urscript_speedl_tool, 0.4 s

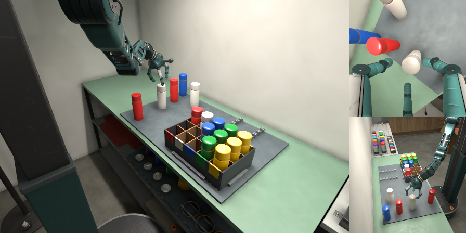R -83 428 1127, 18 97 18, -69 26 -67, 75, tips 0 -46 152, 39 23 152, -40 23 152. Base. Camera 632, 0 52 85, 100 0 0

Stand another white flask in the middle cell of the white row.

speedl(in_tool([0.001, 0.013, 0.044, 0.00, 0.00, 0.00]), a=5)
rq_move(135)
set_thumb([0.000, 0.011, 0.000])
set_index([-0.007, -0.003, 0.000])
set_middle([0.009, -0.003, 0.000])
set_base([0.000, 0.000, 0.000])
